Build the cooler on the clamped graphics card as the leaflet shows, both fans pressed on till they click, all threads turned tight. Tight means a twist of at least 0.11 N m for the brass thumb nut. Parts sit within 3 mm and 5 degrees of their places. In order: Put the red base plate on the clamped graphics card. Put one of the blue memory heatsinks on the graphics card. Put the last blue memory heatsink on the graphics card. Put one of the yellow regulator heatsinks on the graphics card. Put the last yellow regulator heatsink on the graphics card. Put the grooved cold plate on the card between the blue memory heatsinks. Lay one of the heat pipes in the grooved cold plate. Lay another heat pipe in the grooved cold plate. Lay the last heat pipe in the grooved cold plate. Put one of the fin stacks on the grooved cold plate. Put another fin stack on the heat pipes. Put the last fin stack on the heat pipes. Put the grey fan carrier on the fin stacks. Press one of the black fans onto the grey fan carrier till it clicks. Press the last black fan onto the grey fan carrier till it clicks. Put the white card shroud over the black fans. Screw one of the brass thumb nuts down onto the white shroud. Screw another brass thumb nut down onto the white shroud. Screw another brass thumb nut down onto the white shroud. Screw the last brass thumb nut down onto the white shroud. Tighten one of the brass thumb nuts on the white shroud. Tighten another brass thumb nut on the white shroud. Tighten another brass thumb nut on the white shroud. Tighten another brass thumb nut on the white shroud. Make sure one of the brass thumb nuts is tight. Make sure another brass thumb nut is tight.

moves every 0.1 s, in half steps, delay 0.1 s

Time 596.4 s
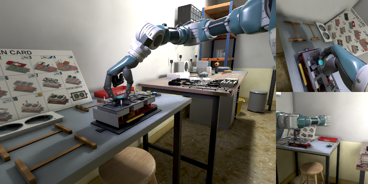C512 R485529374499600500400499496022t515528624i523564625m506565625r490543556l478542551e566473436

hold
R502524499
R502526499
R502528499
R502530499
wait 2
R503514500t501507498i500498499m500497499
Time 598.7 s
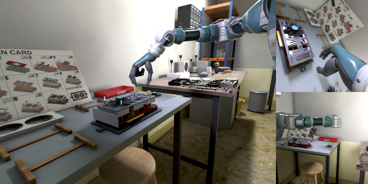C512 R507527423499600499400499497034t515522624i524572625m506571625r490539565l478540559e611470442

R546528601r500501501
R547528602l501499500
R549526601
R547526600
R541528589
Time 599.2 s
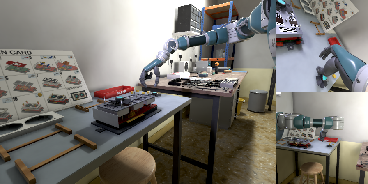C512 R518534449499600499400499497034t515522624i524572625m506571625r490540566l479539559e622471440

R535530576
R525528553
R516522531
R506512510
hold
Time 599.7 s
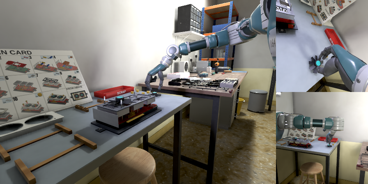C512 R524540461499600499400499497034t515522624i524572625m506571625r490540566l479539559e623472439

hold
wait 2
R500510497
R499522496
R499528496
R500522497
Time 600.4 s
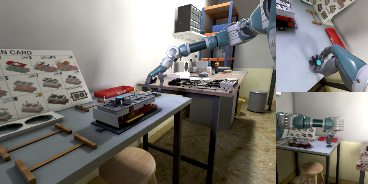C512 R523543461499600500400499497034t515522624i524572625m506571625r490540566l479539559e622473440

R500512497
hold
R500500497
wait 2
Rt500505500i500495500m500495500
Rt500510500i500490500m500490500
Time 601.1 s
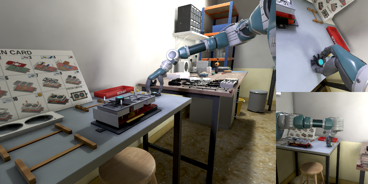C512 R523545461499600500400499497034t515522624i524572625m506571625r490540566l479539559e622474440

Rt500504500i500498500m500499500
Rt501508498i499498499m500499499r500501498l500501498
Rt501511497i499498499m500497498r500500497l501500497
Rt501510497i499496498r500500497l501500497
R500490497t501510498i500494499m500494499r500500497l501500497
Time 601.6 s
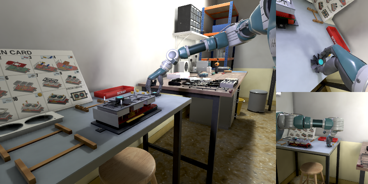C512 R523545461499600500400499497023t515529624i523567625m506567625r490540563l479539557e622474440

R500476497r500500497
R498454491m500494498r500500497l500500498
R494436481t501511498i499493499m500494498r500500497l500500498
R487428461
R477434435m500494498r500501498l500501498e501484502
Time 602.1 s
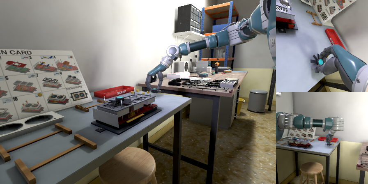C512 R522536459499600500400499497022t515529624i524566625m506566625r490540559l479539553e624472439

R470448412
R466462400
R466474397i499494498r499501499l500501499
R464478396
R464478396
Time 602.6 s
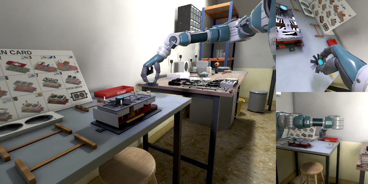C512 R515526437499600500400499497022t515528624i524565625m506566625r490541557l478541552e620470440

R464478396t501512496r500501499l500501499
R464478396e447490512
R464480396e435488511
R464480396e430490508
R464484396e422496505
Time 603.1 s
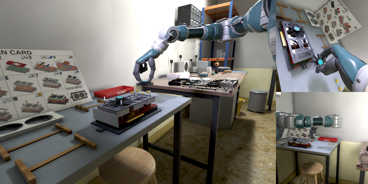C512 R506521412499600500400499497022t515529624i524565625m506566625r490542556l478542551e606469443

R468492403e425496502
R472508416
R481520439
R490526464
R498522486
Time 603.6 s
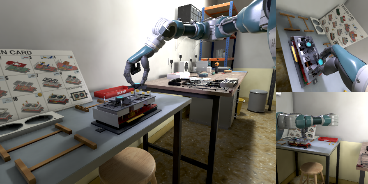C512 R499522392499600500400499497022t515529624i524565625m506566625r490542556l478542551e590469443

R500512494
hold
hold
hold
R500502497
R499506498
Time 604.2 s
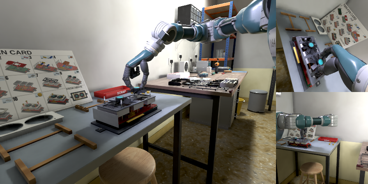C512 R499524391499600500400499497022t515529624i524565625m506566625r490542556l478542551e590470442

R497510500
R500510500
R502510499
R503510497
R500510497
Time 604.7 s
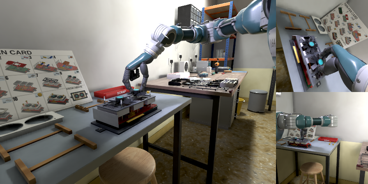C512 R499527392499600499400499497022t515529624i524565625m506566625r490542556l478542551e590472442

R500512497
R500510497
R500510497
R500508497
R500500497
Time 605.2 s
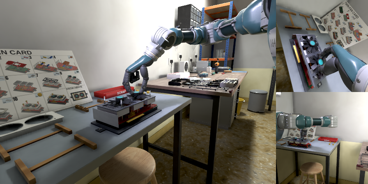C512 R499529391499600500400499497022t515528624i524565625m506566625r490542556l478542551e589473442

hold
hold
hold
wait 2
R502504499
R502508499
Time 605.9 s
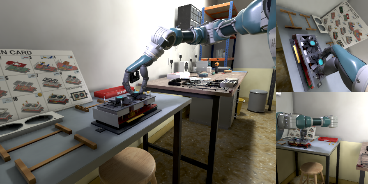C512 R499529391499600499400499497022t515528624i524565625m506566625r490542556l478542551e589473442

R502510499
R502514499
R500518497
R502522499
R502522499500500497500
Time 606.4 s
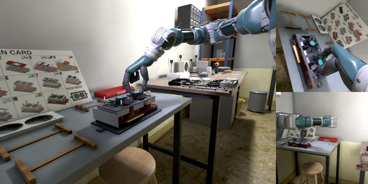C512 R498529391498600499400498497022t515528624i523565625m506565625r490542556l478542551e589473442

hold
hold
hold
R503524497
R503526497
R503528497
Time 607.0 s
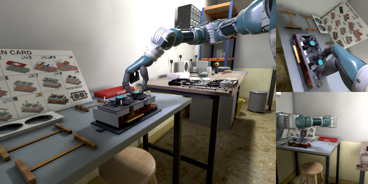C512 R498529391499600499400499497022t515528624i523565625m506565624r490542556l478542551e589473442

R503530497
hold
hold
R503514500t501510498i500496499m500496499r500501500
R502496499t500503500i500499500m500499500r500501500
R502480499t500499500i500501500m500501500r500499500
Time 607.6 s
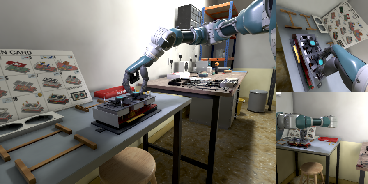C512 R498529391499600499400499497022t515528623i524565625m506566625r490543556l478542551e589473442

R502464496t500499500m500501500r500499500
R503458497t500498500i500502500m500502500
R502464496t500498500i500502500m500502500
R500478497t500497500i500504500m500504500r500498502l500499501
Rt500497500i500504500r500499506l501498505
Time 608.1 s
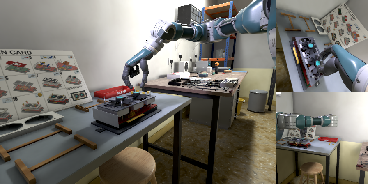C512 R499522391500600499400500497028t515525624i524568625m506568625r490542556l478542551e589470442

Rm500503500r500499505l500498504
Rl501499506
Rr500500502
Ri500501500r500500502l501499504 B503499500
Rr500500502l500500502 B513498500
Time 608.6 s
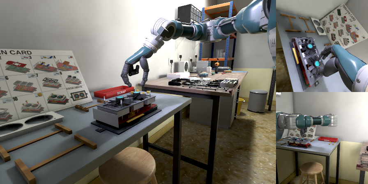C512 R499521391500600499400500497034t514523624i524571625m506572625r490540562l479540558e589470443

Rr500500502l500500501 B526496500
Rr500500502 B539494500
Rr500500502 B546493501
B546493501
B540494501
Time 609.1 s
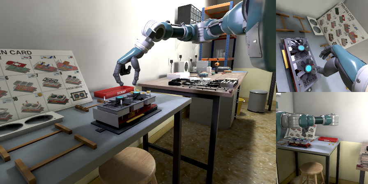C512 R486522401500600499400500497034t514522624i524572625m506572625r490540566l479539559e575470453

B529495500
B515497500
hold
hold
hold
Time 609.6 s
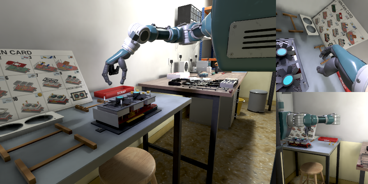C512 R478521407500600499400500497034t514522624i524572625m506572625r490540566l479539559e569470458

hold
hold
hold
hold
hold
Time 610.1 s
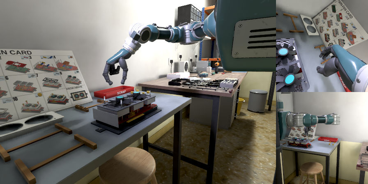C512 R478522407500600499400500497034t514522624i524572625m506572625r490540566l479539559e568470458

R487502488500496500500t501503500i500497500m500497500
R470506478500490500500i500496500m500496500
R444512464500480500500t500503500m500496500
R427516453500474500500t500503500i500496500m500496500
R412520442500470500500i500496500m500496500
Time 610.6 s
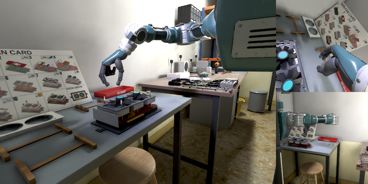C512 R470523402500600499401500487027t515526624i524568625m506568625r490540566l479539559e557471456

R406522436501468502500t500502500m500496500e397506465
R404522435501466502500t500503500i500497500e401506459
R402520437501464502500
R402520437498466501500i500499500
R402520437498466501500t500506499i499497499m500497499r500500498l500500499
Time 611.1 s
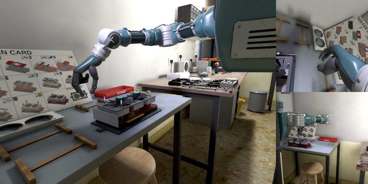C512 R446529387501600500409501459019t515529624i524563625m506563625r490540566l479539559e532474445

R404522435500466503500t500499500i500501500m500501500r499500500l500500501
R404522435501466502500t500503500i500499500m500499500l501500500
R404524435501466502500t500498501i500501501m500501501r500500501l500500501
R403522438501466502500t500502500m500499500l500500499
R412524445500468503500t500499500m500501500l500499500
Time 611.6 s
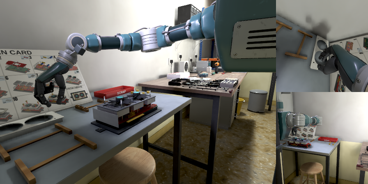C512 R421534372501600500424500435016t515531624i523563625m506563625r490540566l479539560e509482422

R425524451500472503500t500499500
R450526467501480502500l500500501
R472522480501486502500
R489514494
hold
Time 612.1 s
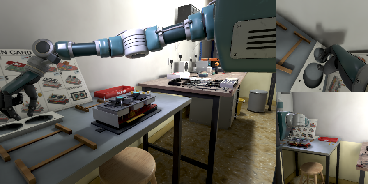C512 R407540363500600500438500421018t515531624i523563625m506563625r490540566l478539560e499486400

hold
hold
hold
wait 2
R504498499
hold
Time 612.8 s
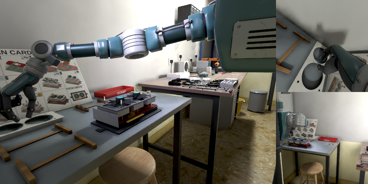C512 R407540363500600500438500421018t515531624i523563625m506563625r490540566l478539560e499486400

hold
hold
R503512497
R503522497
R503528497
R502524499
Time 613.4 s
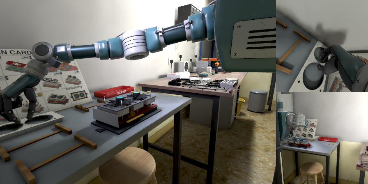C512 R407543363500600500438500421018t515531624i523563625m506563625r490540566l478539560e499488400

hold
hold
hold
R504500499t500502500i500497500m500498500
Rt500504500i500495500m500496500
Ri500495500
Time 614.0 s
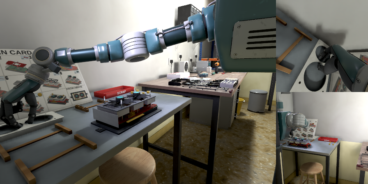C512 R407546363500600500438500421016t515531624i523562626m506562625r490540566l478539560e499489399

Rt500503500i500494499m500496500
Rt500503500i500494499m500496500
Rt500503500i500495500m500496500
Rt500503500i500496500m500496500
Rt500499500i500501500m500496500
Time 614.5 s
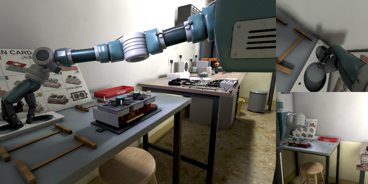C512 R407546363500600500438500421004t515536624i524554626m506556625r490540566l478539560e499489399

Rm500495500
Rt500504499i500497499m500499499l501500499
Rt501512497i499494499m500498498r500500498l501500498
Rt502518494i498491497m500496497r500500497l501500497
R502496499t502517494i498491497m499494497r500500497
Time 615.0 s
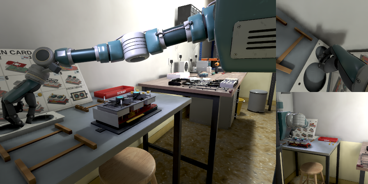C512 R407546363500600500438500421001t515537624i524553626m506554625r490540565l479539559e499489399

R502482499i498490496m499493496r500500497l501500497e501486502
R507466499r500500497e499478514
R525446505r500500497l500500498
R548438509m500493497r500500497l500500498
R574438518
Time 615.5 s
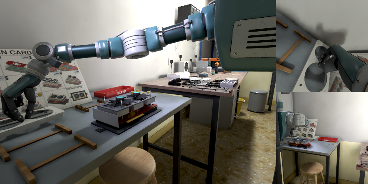C512 R410539363500600500438500421000t515538624i524552625m506554624r490540560l479539555e502484408

R594448522r500501497l500501498
R605458523499500498500e567478604
R606462521e566474591
R606464521r499501499l500501499
R605464523
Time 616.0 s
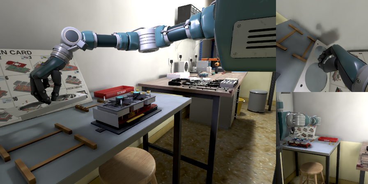C512 R433527369499600500438499421000t515538624i524552625m507554625r490541557l479540552e518478433

R605464523500500497500
R606464521r500502499l500501499
R606464521e581480556
R605464523e580476549
R605464523
